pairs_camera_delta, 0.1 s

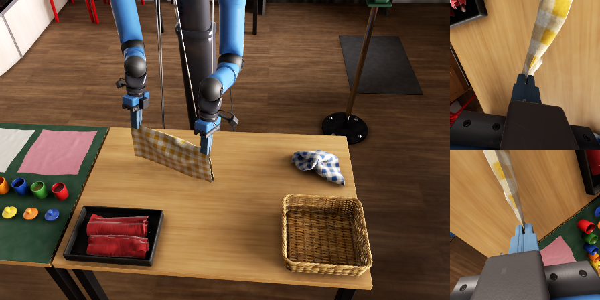R -329 -96 1456, -10 86 51, -46 41 -79, 3. L -67 -1 1353, -10 86 51, 47 -41 78, 2. Base. Camera 1156, -3 -70 -72

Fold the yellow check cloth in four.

R: position x=-14 y=+3 z=-3 rotation rx=-0.3 ry=+3.4 rz=+3.7 grip=+2 | L: position x=-25 y=+17 z=-17 rotation rx=-0.2 ry=+2.7 rz=+3.7 grip=-1 | base forward=+0 left=+0 turn_left=+0.0
